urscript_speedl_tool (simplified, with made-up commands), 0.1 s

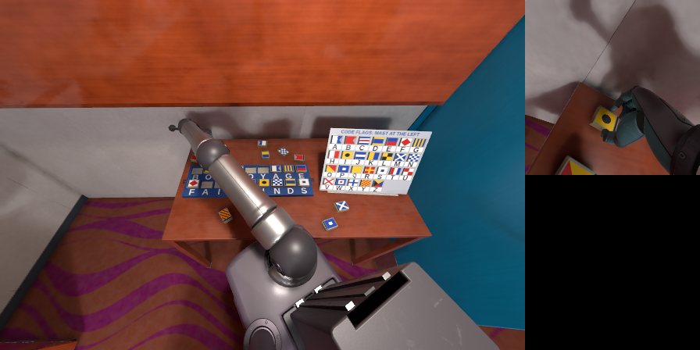R -338 715 753, -1 100 0, 13 0 99, 25, tips 15 19 124, 15 75 126, 6 43 74, -10 40 66, -22 39 59. Base. Camera 746, 0 81 59, 100 0 0

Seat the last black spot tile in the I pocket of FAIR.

speedl(in_tool([-0.001, 0.003, 0.011, 0.00, 0.00, 0.00]), a=5)
rq_move(191)
set_thumb([0.000, 0.000, 0.000])
set_index([0.000, 0.000, 0.000])
set_middle([0.000, 0.000, 0.000])
set_ring([0.000, 0.000, 0.000])
set_little([0.000, 0.000, 0.000])
set_base([0.000, 0.000, 0.00])
